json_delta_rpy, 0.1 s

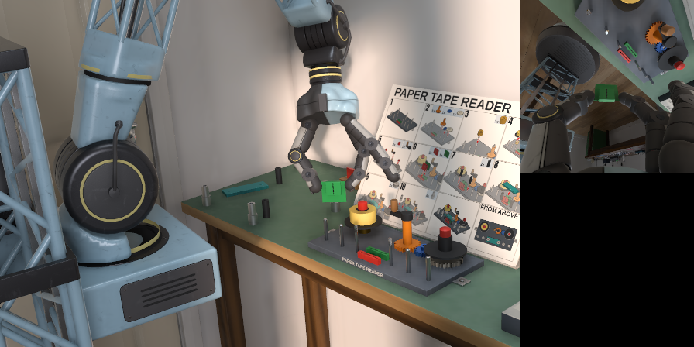R 485 45 177, -18 -30 -94, 77 -64 6, 41, tips 0 -34 175, 30 108 169, 0 30 178, -30 109 169. Base. Camera -196 -1006 621, 43 85 -32, 87 -48 -9

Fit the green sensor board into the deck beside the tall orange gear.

{"arm": {"position": {"x": 1.2, "y": -10.6, "z": -9.5}, "rotation": {"roll": 0.1, "pitch": 0.0, "yaw": -3.9}, "grip": 0.17}}
